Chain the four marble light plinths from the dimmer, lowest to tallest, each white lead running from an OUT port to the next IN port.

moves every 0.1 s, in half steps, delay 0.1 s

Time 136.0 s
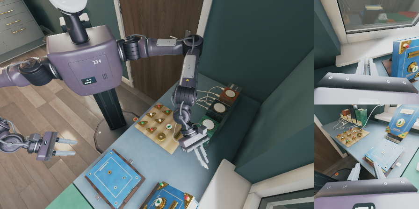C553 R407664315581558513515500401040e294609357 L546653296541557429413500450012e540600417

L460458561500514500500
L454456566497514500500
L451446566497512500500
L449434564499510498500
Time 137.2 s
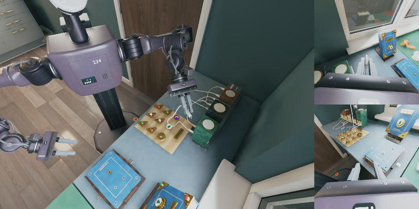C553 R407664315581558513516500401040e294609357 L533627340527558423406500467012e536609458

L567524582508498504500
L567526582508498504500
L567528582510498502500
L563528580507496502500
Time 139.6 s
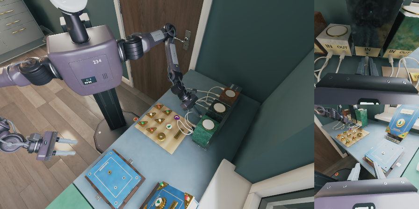C553 R407664315581558513515500401040e294609357 L565693378565556448437500422012e514621486

hold
hold
L497498500
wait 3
L502500499e509492495
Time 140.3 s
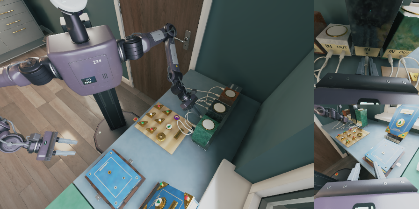C553 R407664315581558513515500401040e294609356 L565693378565556448437500422012e515621486

L505500496e513490491
L508500494e518492484
L510500494e518490484
L512498492e518488484
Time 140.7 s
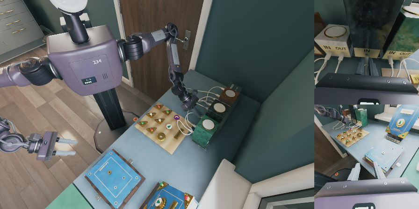C553 R407664315581558513515500401040e294610356 L566694377564556448437500422012e517619484

L512496492e517488486
L514494488500500500500e519492482
L517492486e519490482
L518492484e517492483
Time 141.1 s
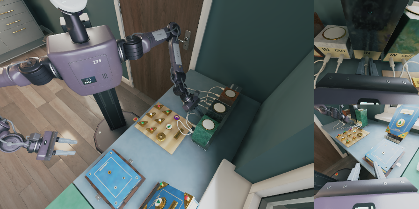C553 R407664315581558513516500401040e294610356 L568694376564557449437500422012e520617481

L517492486e514494486
L517492486
L515492487
L506494495e506490495
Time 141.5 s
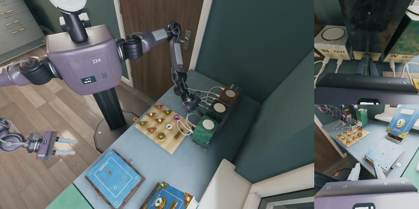C553 R406664315581557513516500401040e294609356 L568694375563558449437501422012e522615479

L497496503e505484496
L495498504e503488497
L494498502
hold
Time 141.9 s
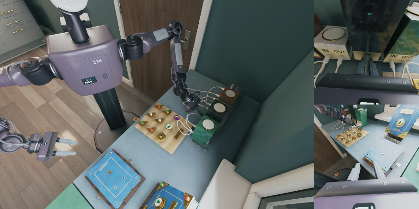C553 R407664314581558513515500401040e294609356 L568694375564556448437500422012e523613478

hold
L496498501500502500515
hold
hold
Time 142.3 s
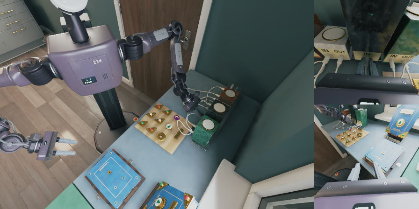C553 R407664315581558513515500401040e294609357 L568694375564556448437500422012e523613478

hold
hold
hold
L497498503
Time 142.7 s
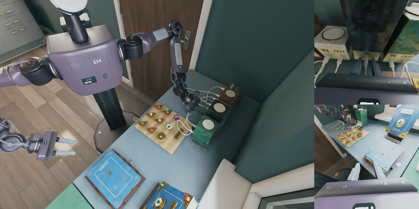C553 R407664315581558513515500401040e294609357 L568694375564556448437500423027e523613479

L495492504
L494486505e497490505
L489474509e492484512
L481464511500502500500
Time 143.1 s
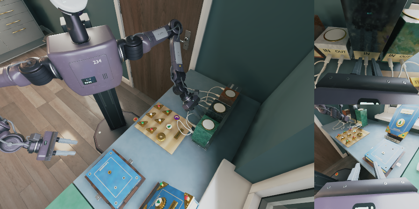C553 R407664315581558513515500401040e294609356 L567692376564556448437500423027e522612480

L471452509501508502500
R498500501500500500540 L460446505503516503540
R498498501500500500540 L452446499503522503540
R498498501500500500540 L447448493504528505540
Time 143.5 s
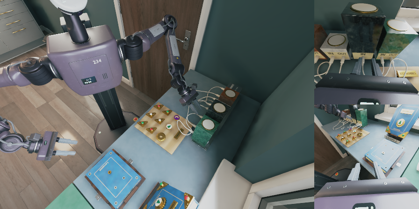C553 R407664315581558513516500401040e294609356 L560681377559558443430500428027e514609487

R498500501500500500540 L444452487505532506540e463494524
R498500501500500500540 L444454487505532506540
R500498503500500500540 L451460489505530503540
R500498503500500500536 L459470492504524502540
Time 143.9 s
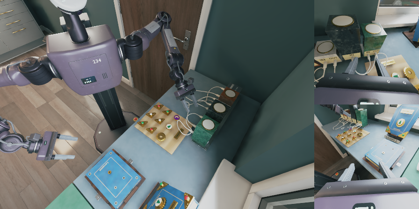C553 R407664315581558513516501401080e294609356 L548671375542562434416500446059e506606493

L472480495503516503540
L483488499501510502529
L492494499
hold
